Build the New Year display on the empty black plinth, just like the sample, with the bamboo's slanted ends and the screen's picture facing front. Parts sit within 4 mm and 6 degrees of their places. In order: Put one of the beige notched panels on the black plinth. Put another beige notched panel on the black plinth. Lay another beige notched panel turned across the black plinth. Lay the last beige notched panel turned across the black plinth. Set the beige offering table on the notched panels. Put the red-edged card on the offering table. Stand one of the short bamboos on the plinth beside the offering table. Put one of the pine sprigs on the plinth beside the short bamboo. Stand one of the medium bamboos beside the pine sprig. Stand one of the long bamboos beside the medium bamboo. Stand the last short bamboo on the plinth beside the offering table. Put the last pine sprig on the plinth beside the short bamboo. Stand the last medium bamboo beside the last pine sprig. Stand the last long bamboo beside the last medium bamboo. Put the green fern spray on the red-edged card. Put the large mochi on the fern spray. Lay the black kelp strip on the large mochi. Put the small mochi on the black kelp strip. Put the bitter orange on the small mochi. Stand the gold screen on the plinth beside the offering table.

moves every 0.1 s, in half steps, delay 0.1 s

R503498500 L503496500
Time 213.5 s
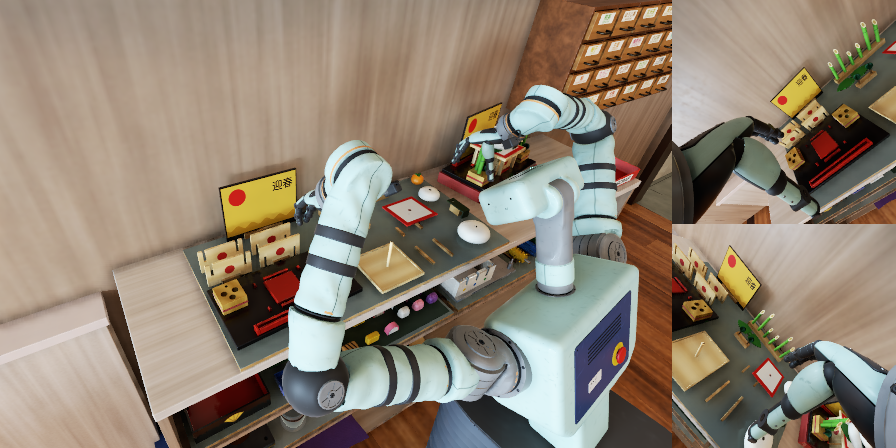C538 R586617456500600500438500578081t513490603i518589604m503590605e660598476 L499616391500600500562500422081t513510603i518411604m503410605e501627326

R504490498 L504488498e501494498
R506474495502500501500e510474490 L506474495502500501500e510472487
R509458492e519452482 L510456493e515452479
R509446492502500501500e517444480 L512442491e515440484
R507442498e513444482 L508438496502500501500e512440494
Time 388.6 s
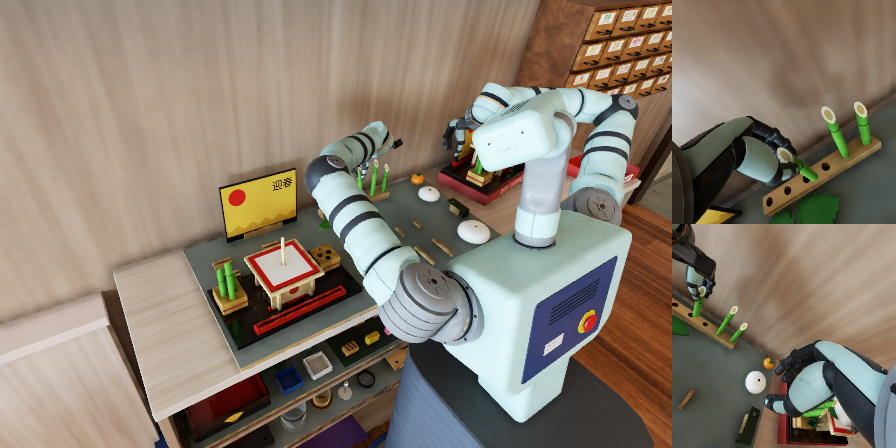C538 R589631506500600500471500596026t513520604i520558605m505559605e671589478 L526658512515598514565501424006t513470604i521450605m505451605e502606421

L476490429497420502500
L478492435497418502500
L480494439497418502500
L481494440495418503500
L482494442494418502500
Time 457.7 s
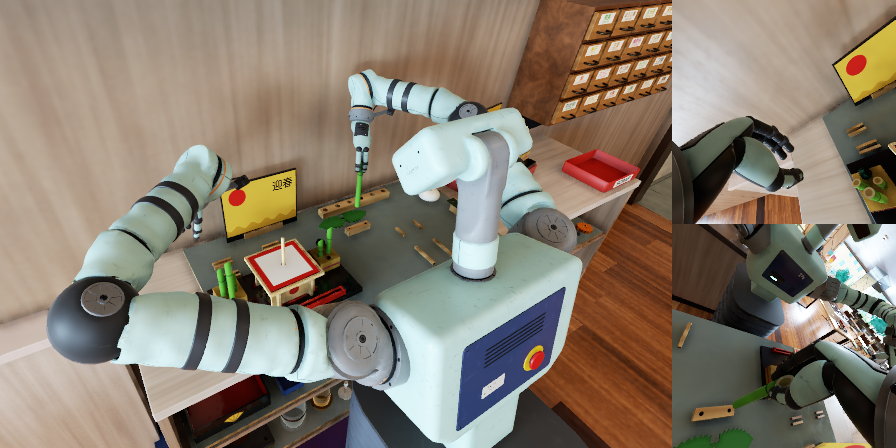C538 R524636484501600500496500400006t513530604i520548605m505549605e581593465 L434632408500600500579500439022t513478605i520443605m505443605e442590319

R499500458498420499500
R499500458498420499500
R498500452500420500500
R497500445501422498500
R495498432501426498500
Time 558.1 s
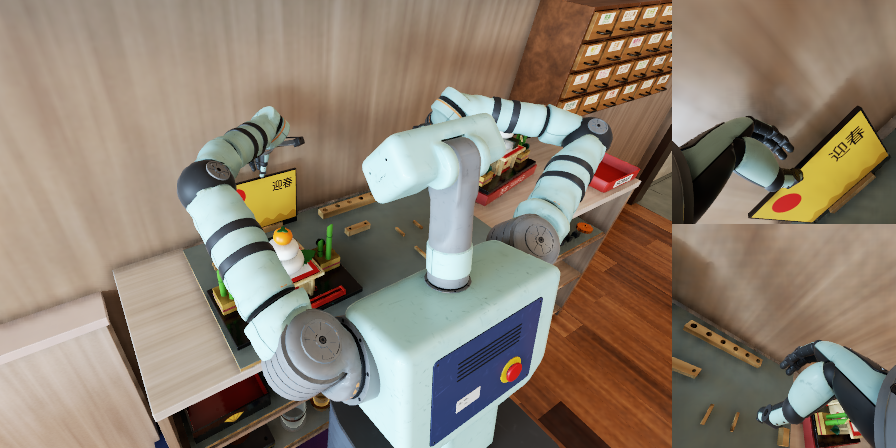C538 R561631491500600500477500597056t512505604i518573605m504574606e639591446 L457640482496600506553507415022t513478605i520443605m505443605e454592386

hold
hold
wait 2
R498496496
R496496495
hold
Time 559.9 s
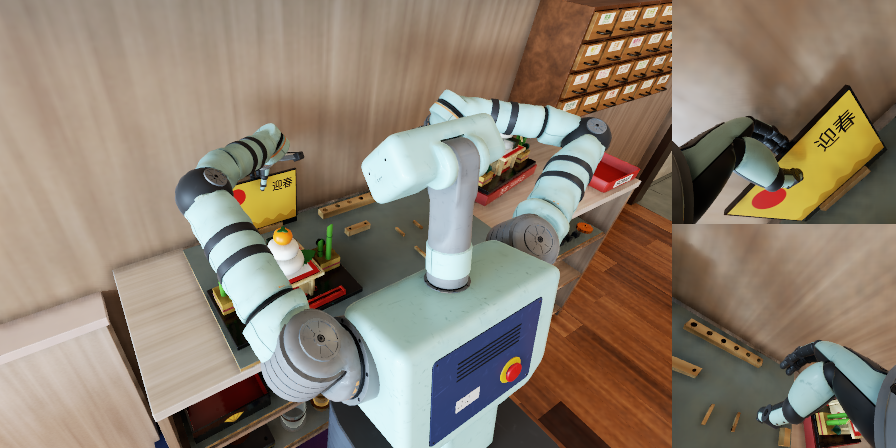C538 R561632491500600500477500597056t512505604i518573605m504574606e638591447 L457650482496600506553507415022t513478605i520443605m505443605e452596387

Lt500495500i500504500m500504500
Lt500495500i500504500
Lt500495500i500505500m500504500
Lt500495500i500505500m500504500
Lt500495500i500505500m500504500
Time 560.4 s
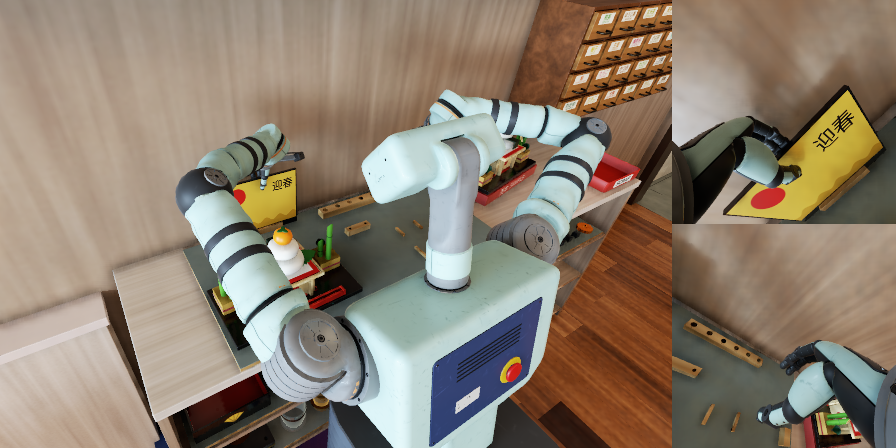C538 R561632491500600500477500597056t512505604i518573605m504574606e638591447 L457650482496600506553507415013t513473605i520447605m505447605e452596387

Lt500495500i500505500m500504500
Lt500495500i500505500m500504500
Lt500495500i500505500m500504500
Lt500500499i499500499m500505500
Lt500495498i499503499m500501499
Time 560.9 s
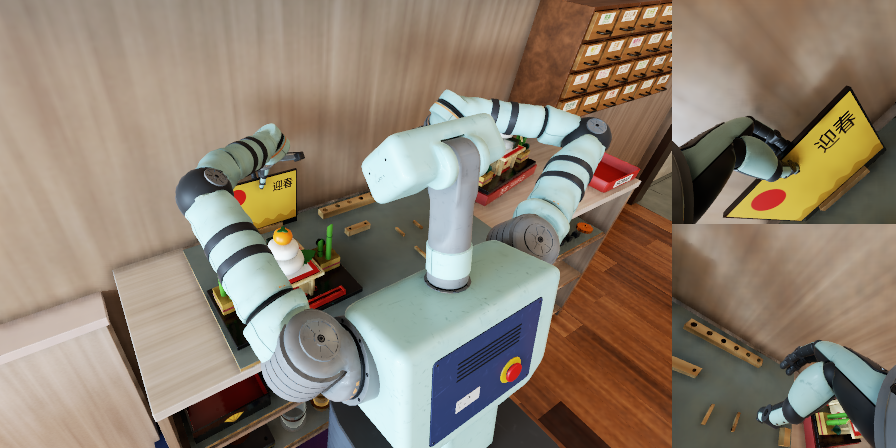C538 R561632491500600500477500597056t512505604i518573605m504574606e638591447 L457650482496600506553507415003t513469605i521453606m505452605e452596387

Lt501490496i498504498m500502498
Lt501485495i499506498m500503497
Lt501487496
L499494497
L499488497
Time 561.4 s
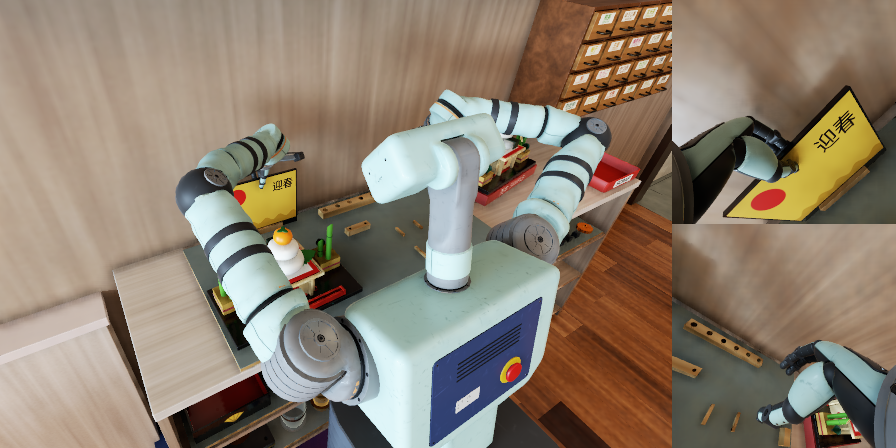C538 R561632491500600500477500597056t512505604i518573605m504574606e638591447 L457650482496600506553507415002t513467604i520453606m506453605e452596387

L500478496m499505498
L499468495
L499462497
L499466497
L500476496
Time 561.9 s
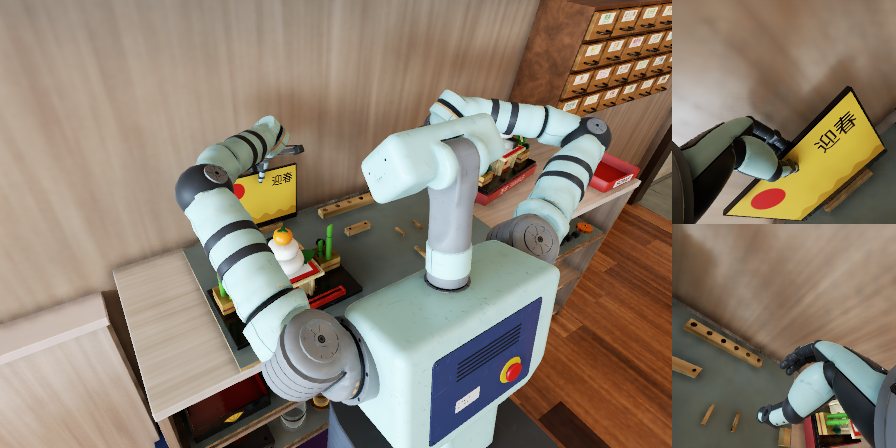C538 R561632491500600500477500597056t512505604i518573605m504574606e638591447 L457644482496600506553507415002t513467605i521453605m505453605e453593386

L500486496
hold
L499496497
hold
hold
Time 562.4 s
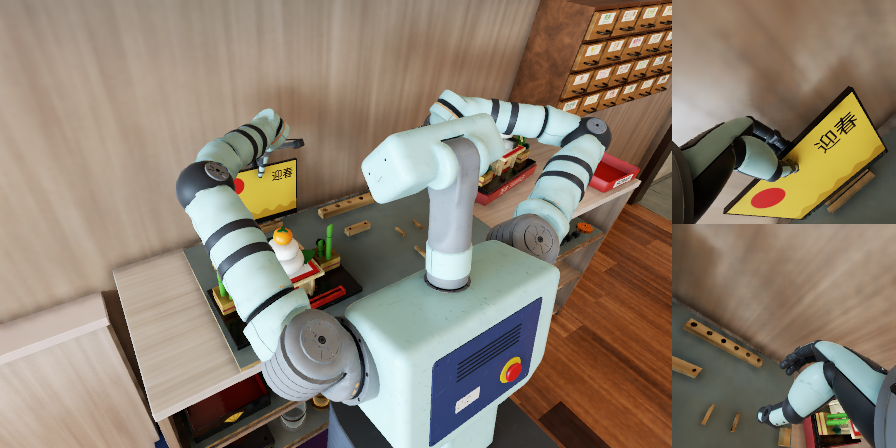C538 R561632491500600500477500597056t512505604i518573605m504574606e638591447 L457642482496600506553507415002t513467605i521453605m505453605e454592386

L499474495
L496448491
L487432478
L473428459
L455436431500494500500
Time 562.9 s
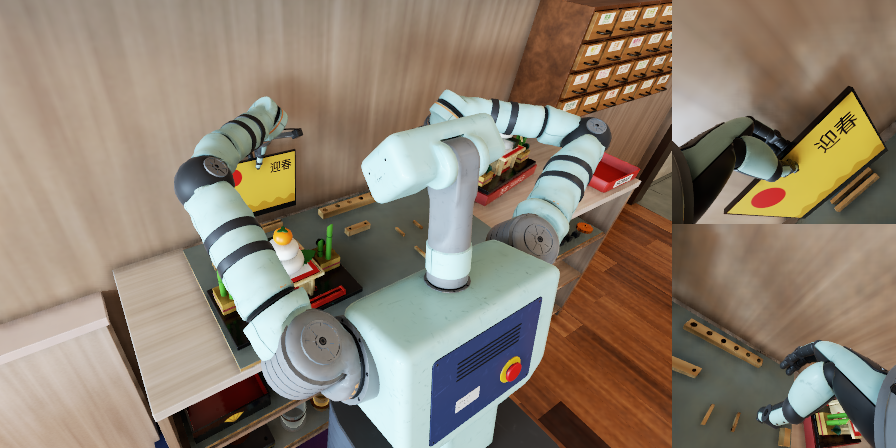C538 R561632491500600500477500597056t512505604i518573605m504574606e638591447 L456633480496600506553507415002t513467605i521453605m505453605e454588384

L439448406500484500500
L435464390498468499500
L438478382498450499500
L447488381498436499500
L457494380498426499500
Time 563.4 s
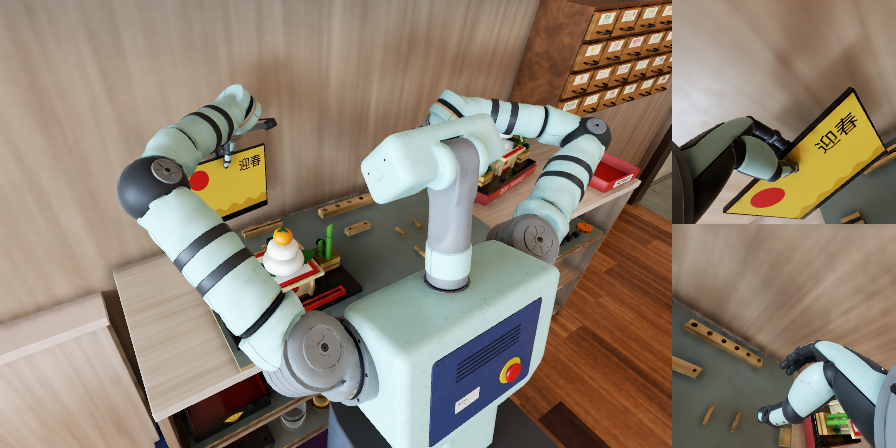C538 R560632491500600500477500597056t512505604i518573605m504574606e638591447 L440621455495600506571508430002t513467605i521453605m505453605e443578362

L469496384498422499500
L479496390498420499500
L492498395498420499500
L505498398497420501500e513482487
L516496402497418501500e511486493
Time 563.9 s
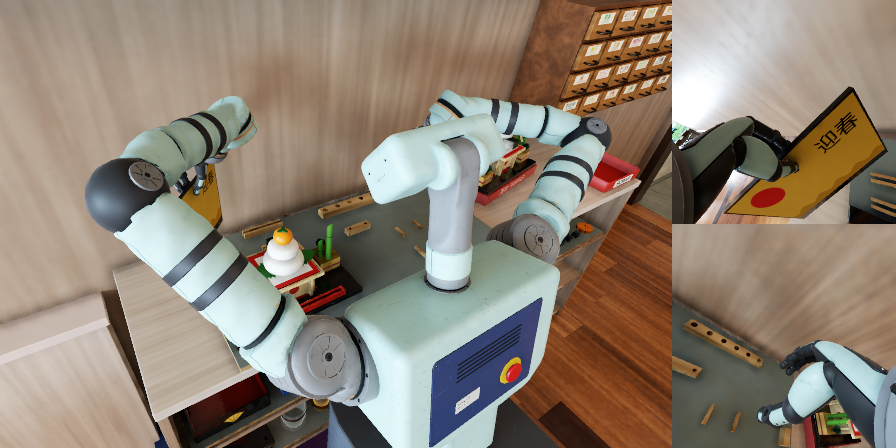C538 R561632491500600500477500597056t512505604i518573605m504574606e638591447 L432621425494600503600506495002t513467605i521453605m505453605e444570348

L528496410500418500500
L539498414500420500500
L550498420497420501500
L561498429497420501500
L572498438498420499500
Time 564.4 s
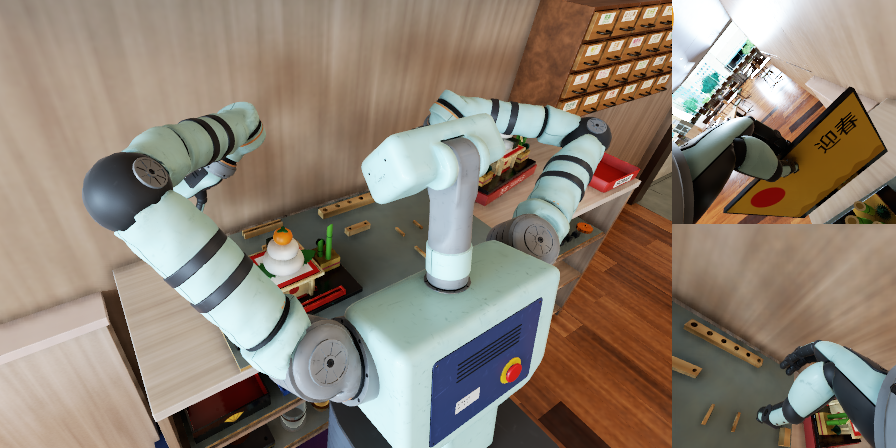C538 R561632491500600500477500597056t512505604i518573605m504574606e638591447 L440621400493600499576505565002t513467605i521453605m505453605e447565344

L581498446498420499500
L589498455498420499500
L599498470498418499500e476528521
L607500484498420499500e467544532
Re496492500 L613504506498422499500e467558552
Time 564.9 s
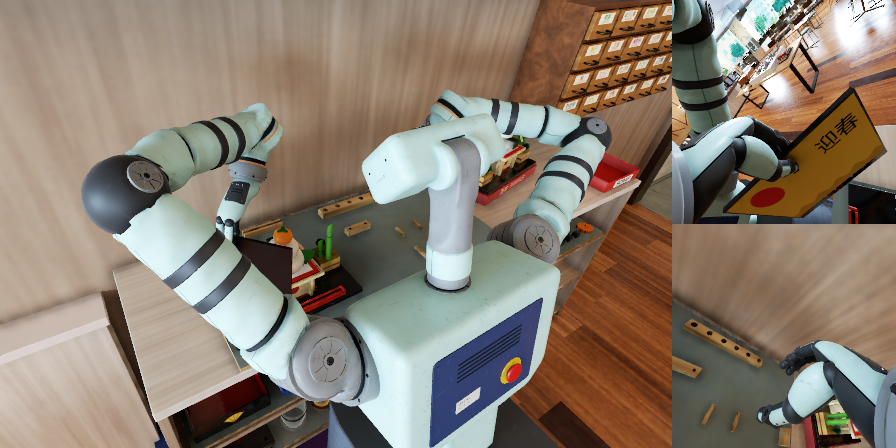C538 R561632491500600500477500597056t512505604i518573605m504574606e638591447 L464621387495600496510505599002t513467605i521453605m505453605e445568346

L612510531498424499500e481552568
L592524564499434497500e497546580
L565540587499448497500
L533558578499466497500
L509568552502482497500
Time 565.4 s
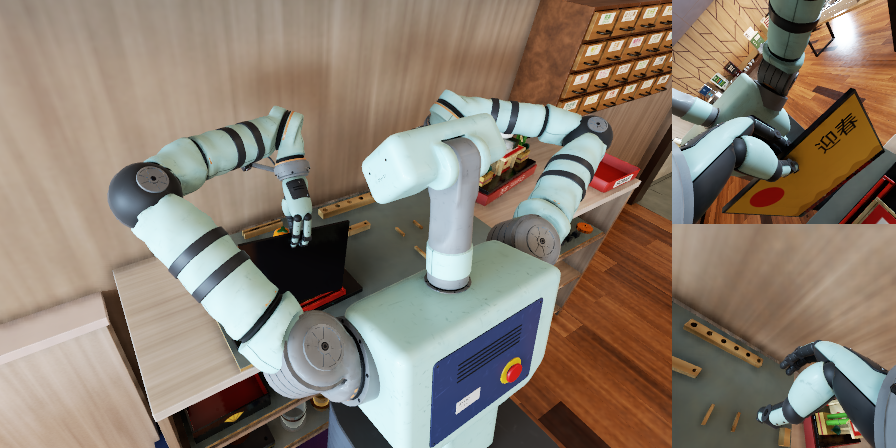C538 R561632491500600500478500597056t512505604i518573605m504574606e638590446 L490626399497600492449505586002t513467605i521453605m505453605e442580364

L499558525502490497500
L499540506
L501520498
L502506497
hold
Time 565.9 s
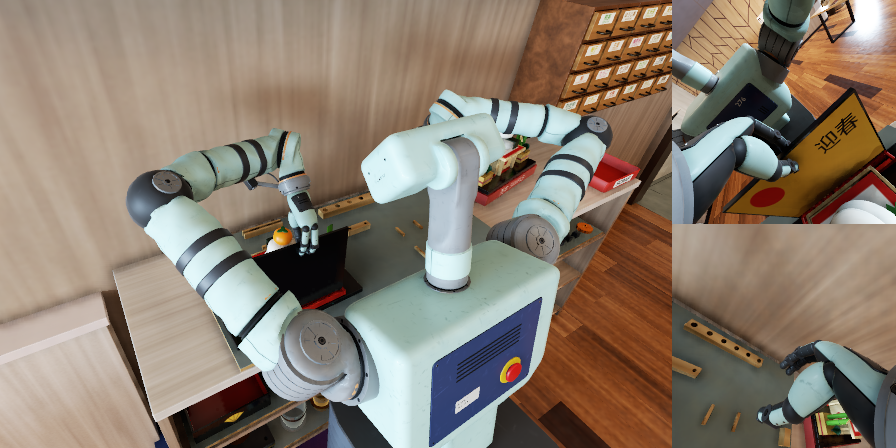C538 R561632491500600500477500597056t512505604i518573605m504574606e638590446 L491640407500600492442506581002t513467605i521453605m505453605e442588371

L499498497
hold
L499498497
hold
hold
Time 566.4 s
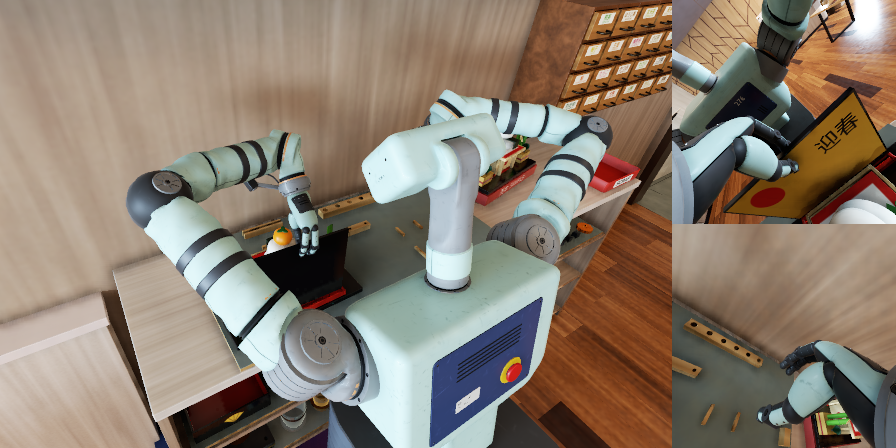C538 R561632491500600500478500597056t512505604i518573605m504574606e638590446 L491640407500600492442506581002t513467605i521453605m505453605e442588371

hold
L499498497
L498498499
L496498500
hold
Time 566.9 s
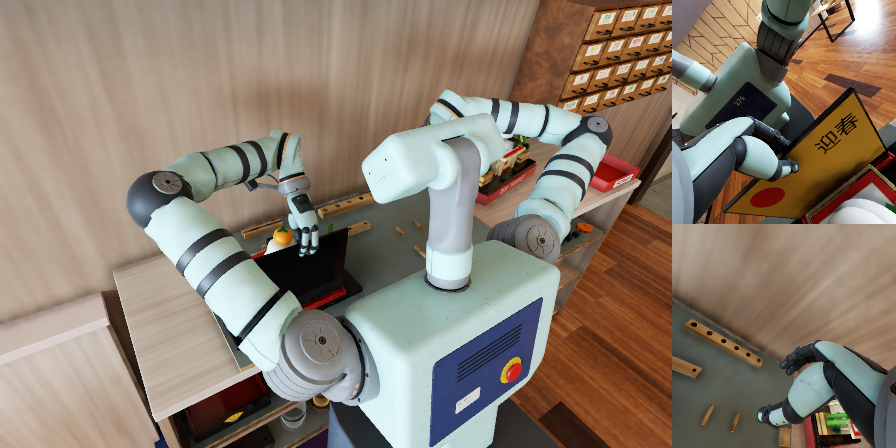C538 R561632491500600500477500597056t512505604i518573605m504574606e638590446 L491640407500600492442506581002t513467605i521453605m505453605e442588371

hold
hold
L499502497
L499506497
L501506498
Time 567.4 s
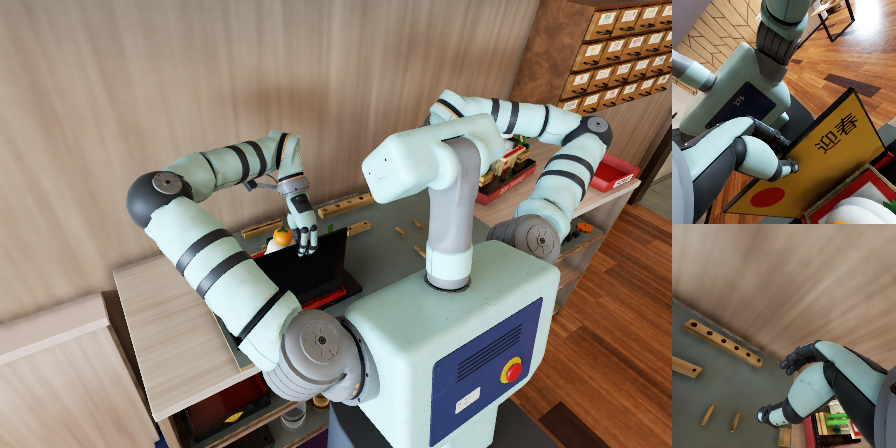C538 R561632491500600500477500597056t512505604i518573605m504574606e638590446 L490641407500600492442506581002t513467605i521453605m505453605e442588371

L501506498
L503504499
L505500499
L507500500
L504500500
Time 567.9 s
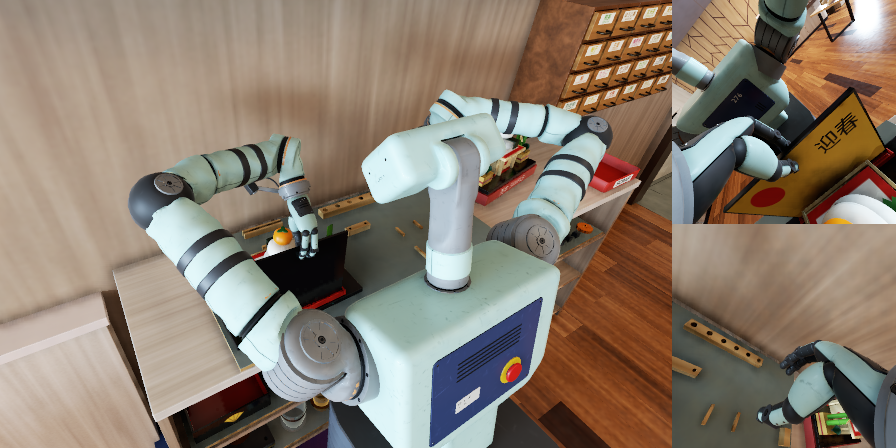C538 R561632491500600500477500597056t512505604i518573605m504574606e638590446 L491643408500600492442506581002t513467605i521453605m505453605e442589372

L503502499
L500506496502498501500t502489496
L498506492503498499500
L497504489504500498500
L495504488504500498500
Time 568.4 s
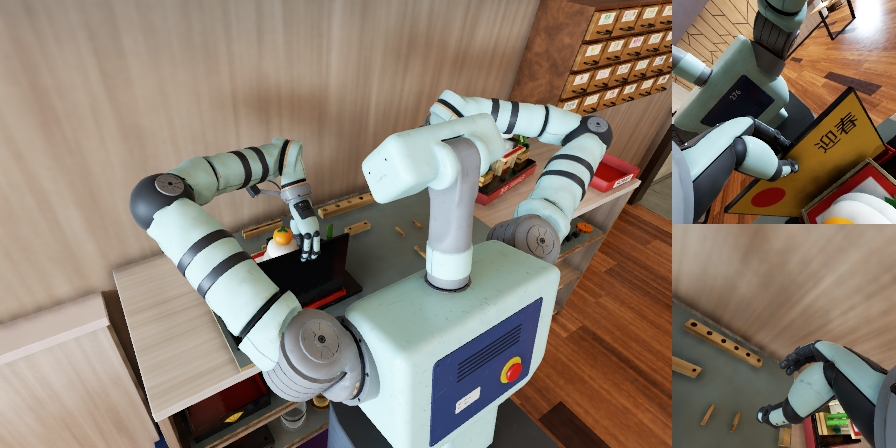C538 R561632491500600500477500597056t512505604i518573605m504574606e638590446 L492645408500600493441506581002t513467605i521453605m505453605e441590372

L494504490504500498500
L495502492504500498500
L497500494
hold
L499498497
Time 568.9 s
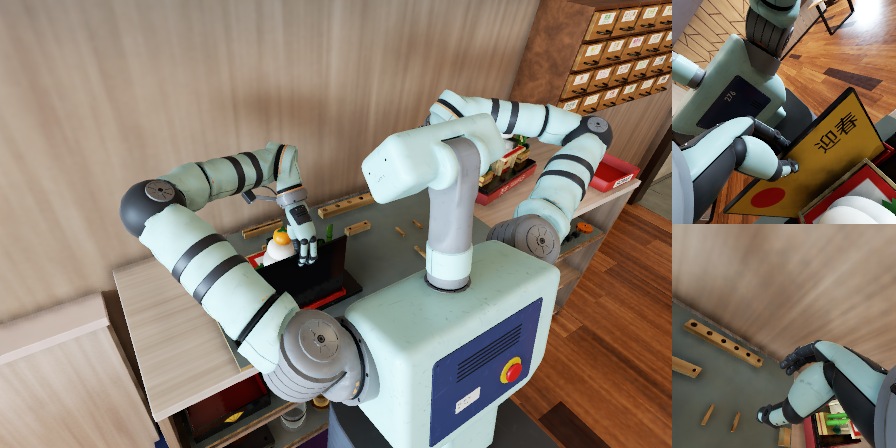C538 R561632491500600500477500597056t512505604i518573605m504574606e638590446 L490647406502600496441504581002t513467605i521453605m505453605e439591370

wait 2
L498496499
L497498501498500499500t501492497i499505498m500504498
L498498499t500497499i500502499m500501499
Lt500501500i500499500m500499500
Lt500501500i500498500m500498500
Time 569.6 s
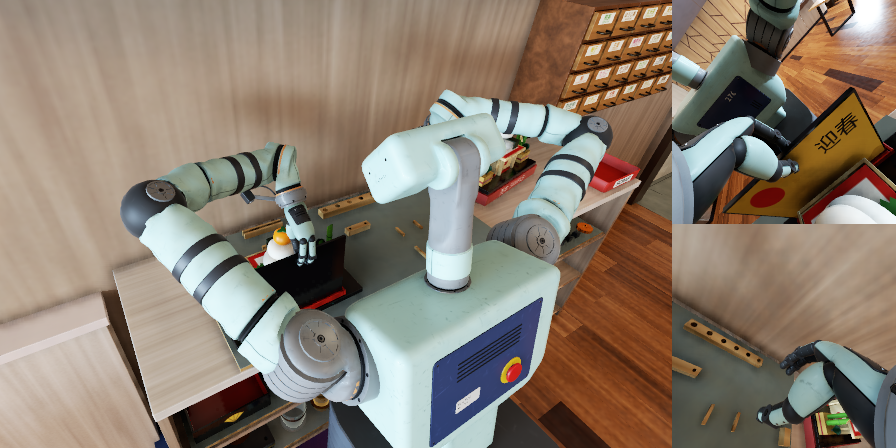C538 R561632491500600500477500597056t512505604i518573605m504574606e638590446 L490647407502600495441505581002t513468605i521454605m506453605e439592370

Lt500502500i500498500m500498500
Lt500502500i500497500m500497500
Lt500503500i500496500m500496500
Lt500503500m500498500
Li499498500
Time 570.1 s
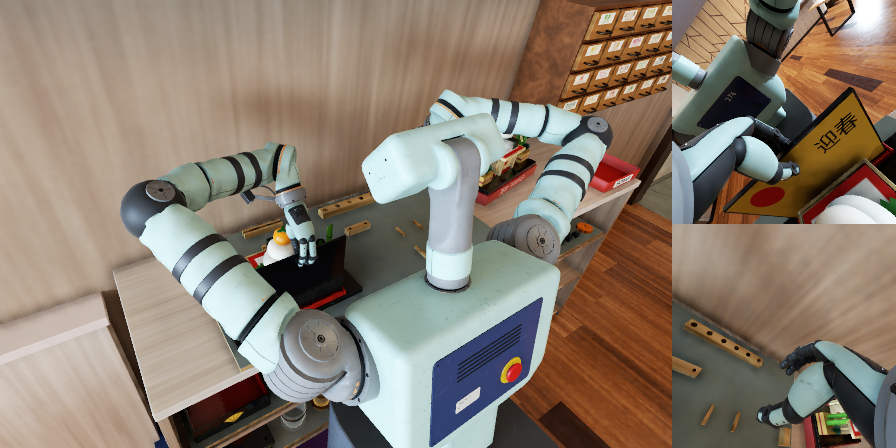C538 R561632491500600500477500597056t512505604i518573605m504574606e638590446 L490647407502600495441505581009t513471605i521450605m506449605e439592370

Li499500500
hold
hold
L499494497t500503500i500498500m500498500
L499476497t500504500i500496500m500496500
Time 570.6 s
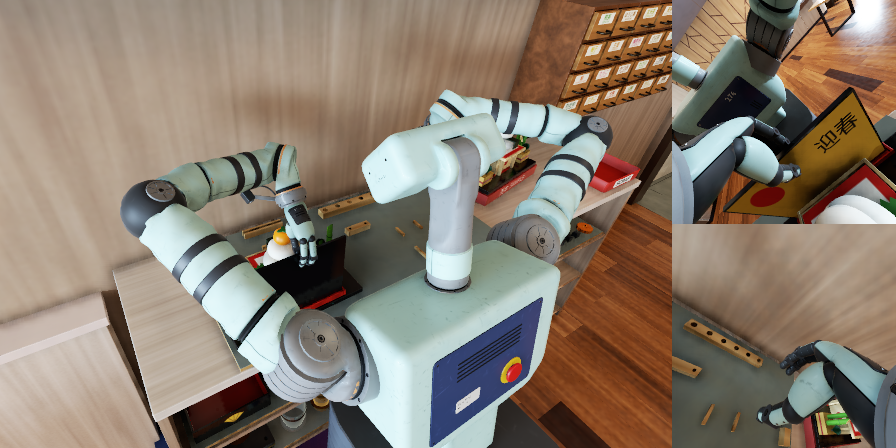C538 R561632491500600500477500597056t512505604i518573605m504574606e638590446 L490647407502600495441505581012t513473605i520448605m506448605e439592370

L499456497500502500500t500502500i500498500m500498500
L496446495500506500500t500506500i500494500m500494501
L489442496500514500500t500511500i500489500m500489500
L473450495500528500500t500516500i500484500m500484500
L455464494502542501500t500518500i500483500m500483500e521466496
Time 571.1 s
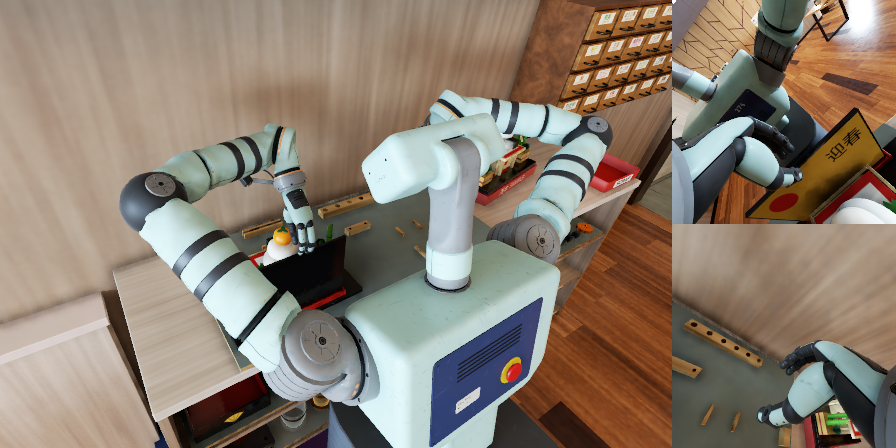C538 R561632491500600500477500597056t512505604i518573605m504574606e638590446 L489635407502600495446505584025t513479605i520442605m506441605e441586368

L442474491502558501500e528458496
L435482492502572501500e534454494
L437488493502576501500e537450492
L441492490501578503500
L443492490501578503500
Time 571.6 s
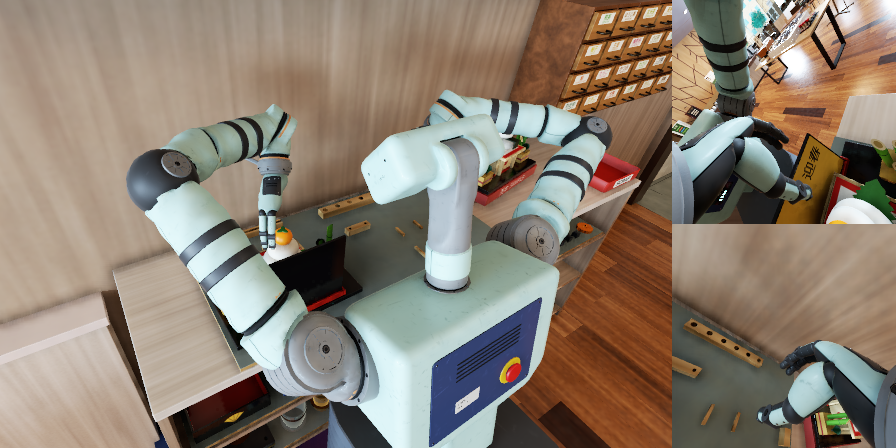C538 R561632491500600500478500597056t512505604i518573605m504574606e638590446 L473629406501600497500503600059t512497605i520425605m506425605e448575365

L444494492501578503500
L446494493502578501500
L447494492502578501500
L445494491502578501500
L446494493502580501500
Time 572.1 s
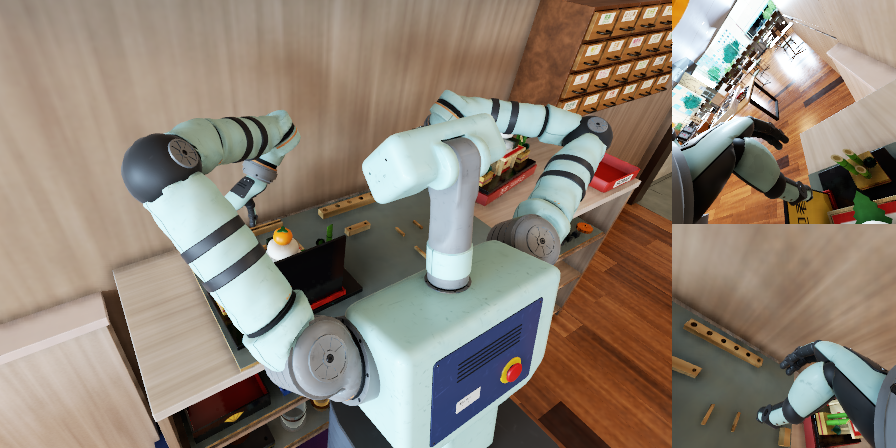C538 R561632491500600500477500597056t512505604i518573605m504574606e638590446 L458628405499600498567502574060t512497605i520425605m506424605e451566355

L447494492500578500500e462516435
L447494492500578500500e451532429
L443494494501578498500e445548423
L440494492501576498500
L433494491502576501500
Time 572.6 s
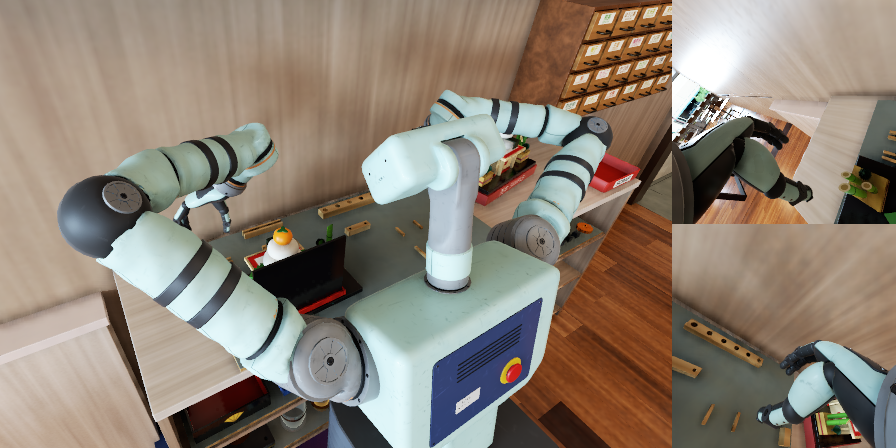C538 R561632491500600500477500597056t512505604i518573605m504574606e638590446 L443627404499600500600501508060t512497605i520425605m506424605e440572336

L431494491502574501500
L432504490500564500500
L437514493500554500500
L458522496500536500500
L480526498501518498500
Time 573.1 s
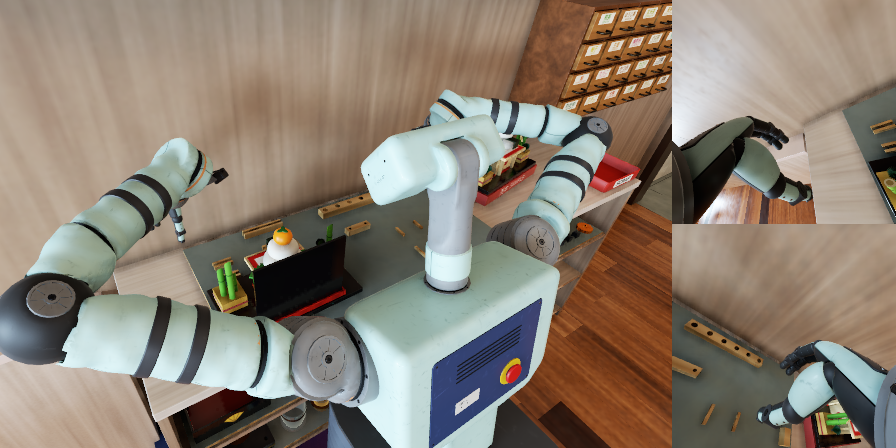C538 R560632491500600500477500597056t512505604i518573605m504574606e638590446 L424628402500600500584500446060t512497605i520425605m506424605e432587315

L497516498
hold
hold
hold
hold
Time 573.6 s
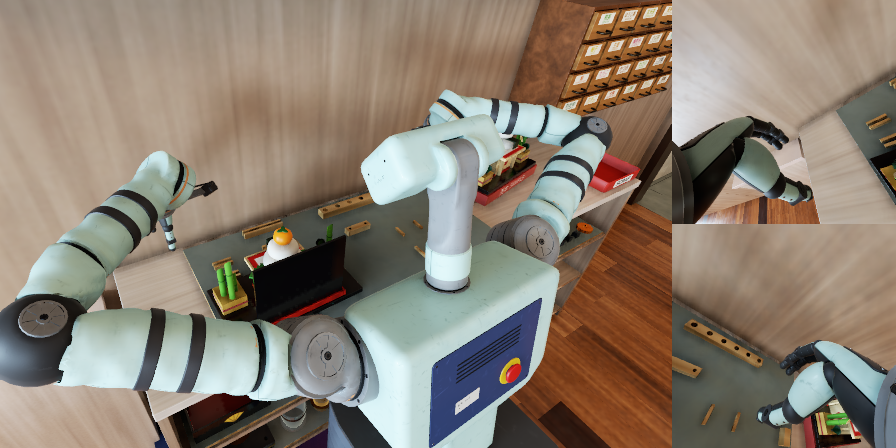C538 R561632491500600500477500597056t512505604i518573605m504574606e638590446 L422632402500600500579500439060t512497605i520425605m506424605e431590313

hold
hold
hold
hold
hold
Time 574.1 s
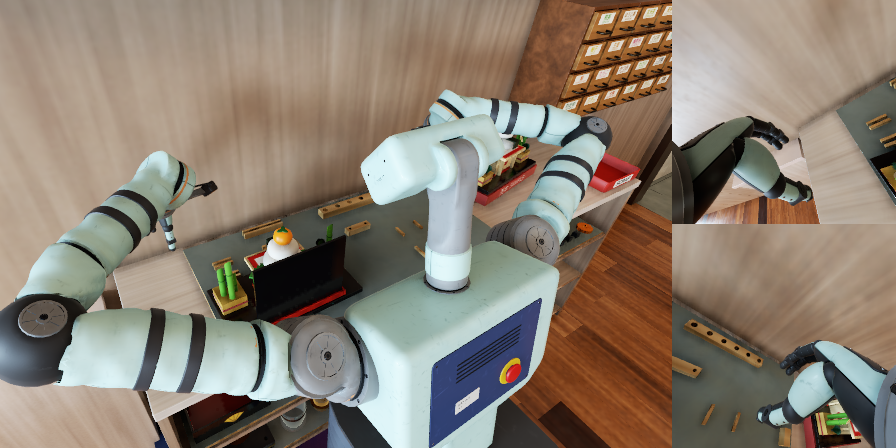C538 R560632491500600500477500597056t512505604i518573605m504574606e638590446 L422632402500600500579500439060t512497605i520425605m506424605e431590313

hold
hold
hold
hold
hold
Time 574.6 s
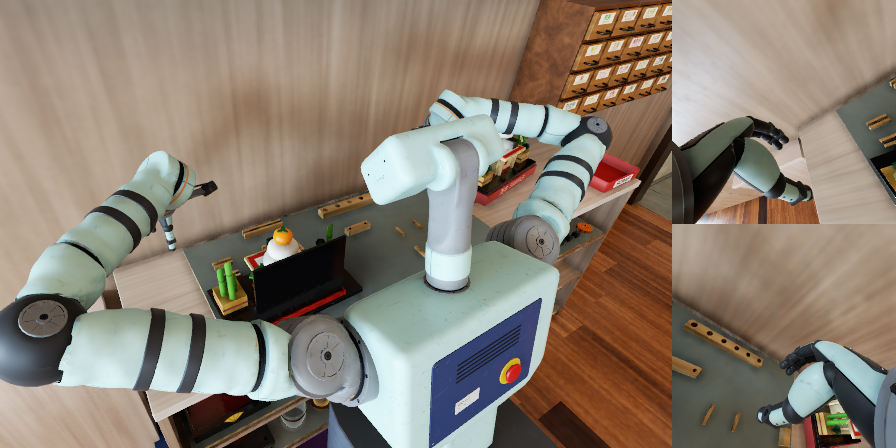C538 R560632491500600500477500597056t512505604i518573605m504574606e638590446 L422632402500600500579500439060t512497605i520425605m506424605e431590313

done
